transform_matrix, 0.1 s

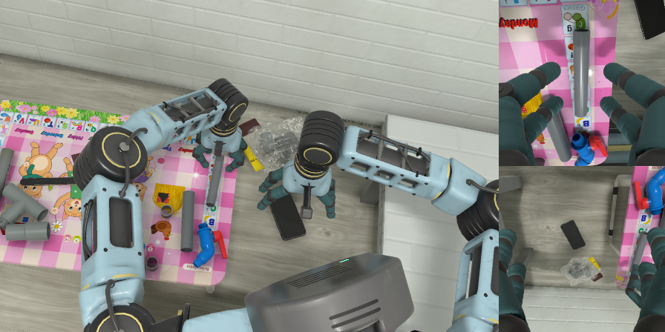R 410 -13 489, 0 0 -100, 0 100 0, 112, tips 19 -66 131, 19 66 131, -19 66 131, -19 -66 131. L 569 146 335, 0 0 -100, -6 -100 0, 37, tips 19 27 131, 19 -27 131, -19 -27 131, -19 27 131. Camera -101 137 1488, 50 -5 -87, 9 -99 10
right matrix: -1.000 0.000 -0.003 0.410 0.000 1.000 -0.001 -0.013 0.003 -0.001 -1.000 0.489; gripper: 0.112; thumb: 0.019 -0.066 0.131; index: 0.019 0.066 0.131; middle: -0.019 0.066 0.131; ring: -0.019 -0.066 0.131
left matrix: 0.998 -0.058 0.002 0.569 -0.058 -0.998 -0.001 0.146 0.002 0.001 -1.000 0.335; gripper: 0.037; thumb: 0.019 0.027 0.131; index: 0.019 -0.027 0.131; middle: -0.019 -0.027 0.131; ring: -0.019 0.027 0.131

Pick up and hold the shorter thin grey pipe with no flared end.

right matrix: -1.000 0.000 -0.002 0.410 0.000 1.000 -0.001 -0.013 0.002 -0.001 -1.000 0.489
left matrix: 0.998 -0.057 0.002 0.568 -0.057 -0.998 -0.001 0.145 0.002 0.001 -1.000 0.320; thumb: 0.019 0.027 0.130; ring: -0.019 0.026 0.132
